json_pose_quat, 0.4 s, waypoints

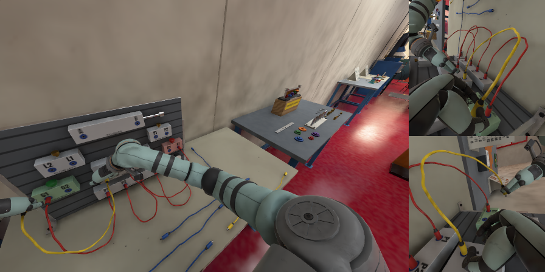R 590 21 185, 57 0 -82, 1 100 1, 12, tips 14 22 91, 14 57 92, 6 37 63. L 566 214 215, 56 14 -81, 1 98 18, 2, tips 14 -28 90, 15 -48 92, 5 -38 53. Base. Head -38 31. Camera 107 -53 637, 64 -52 -57, -61 -79 5
{"right": {"position": [0.590, 0.021, 0.185], "rotation": [0.300, 0.005, 0.954, 0.004], "gripper": 0.012, "thumb": [0.014, 0.022, 0.091], "index": [0.014, 0.057, 0.092], "middle": [0.006, 0.037, 0.063]}, "left": {"position": [0.566, 0.214, 0.215], "rotation": [0.294, 0.031, 0.952, 0.084], "gripper": 0.002, "thumb": [0.014, -0.028, 0.090], "index": [0.015, -0.048, 0.092], "middle": [0.005, -0.038, 0.053]}, "base": [0.000, 0.000, 0.000], "head": [-0.656, 0.541]}

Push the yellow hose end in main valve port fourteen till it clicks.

{"right": {"position": [0.570, -0.017, 0.209], "rotation": [0.299, -0.014, 0.953, -0.044], "gripper": 0.013, "index": [0.015, 0.057, 0.092]}, "left": {"position": [0.573, 0.168, 0.194], "rotation": [0.249, 0.042, 0.964, 0.079], "gripper": 0.000, "thumb": [0.015, -0.037, 0.086], "index": [0.018, -0.039, 0.087]}}
